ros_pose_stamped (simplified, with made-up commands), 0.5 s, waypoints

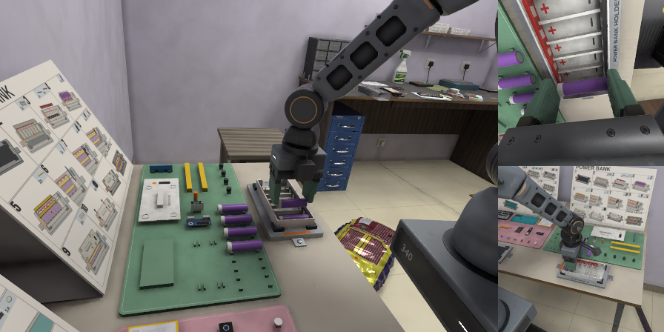R 398 -151 866, 0 0 -100, -99 -16 0, 64. Base. Camera 555 385 1192, -10 -89 -44, -99 7 9
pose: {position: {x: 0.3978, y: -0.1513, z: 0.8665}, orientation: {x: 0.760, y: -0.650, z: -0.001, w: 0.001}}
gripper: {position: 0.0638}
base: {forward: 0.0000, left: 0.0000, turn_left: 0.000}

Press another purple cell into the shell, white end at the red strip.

pose: {position: {x: 0.3979, y: -0.1512, z: 0.8576}, orientation: {x: 0.760, y: -0.649, z: -0.002, w: 0.000}}
gripper: {position: 0.0538}
base: {forward: 0.0000, left: 0.0000, turn_left: 0.001}
